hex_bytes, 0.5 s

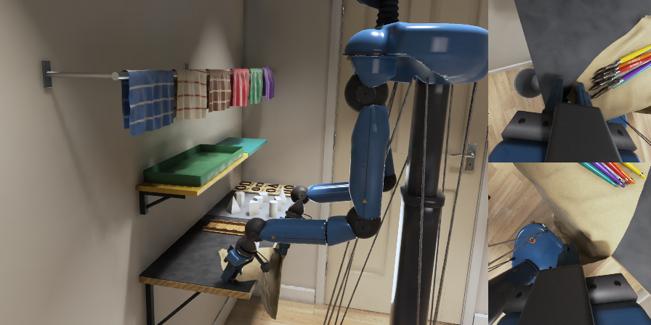R 157 686 1534, -30 92 -24, -64 0 77, 2. L -38 689 1337, -38 87 32, 65 0 76, 27. Base. Camera 1468, 0 22 98, 100 -2 0

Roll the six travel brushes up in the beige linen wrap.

800800800800800800FDD7FD82B810800800800D3E800800800
